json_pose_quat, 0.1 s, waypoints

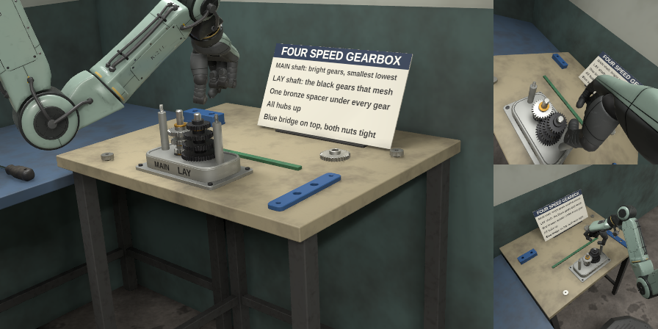R 538 -47 156, -4 10 -99, 91 42 1, 17, tips 23 31 128, 23 81 130, 8 53 82, -13 49 73. Base. Camera -426 -1104 494, 67 67 -32, 69 -72 -6
{"arm": {"position": [0.538, -0.047, 0.156], "rotation": [0.044, -0.538, -0.841, -0.032], "gripper": 0.017, "thumb": [0.023, 0.031, 0.128], "index": [0.023, 0.081, 0.130], "middle": [0.008, 0.053, 0.082], "ring": [-0.013, 0.049, 0.073]}, "base": [0.000, 0.000, 0.000]}

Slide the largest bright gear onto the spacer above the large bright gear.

{"arm": {"position": [0.596, -0.094, 0.163], "rotation": [0.046, -0.532, -0.845, -0.031], "thumb": [0.022, 0.031, 0.128], "index": [0.023, 0.082, 0.130], "middle": [0.008, 0.053, 0.089], "ring": [-0.013, 0.049, 0.078]}}
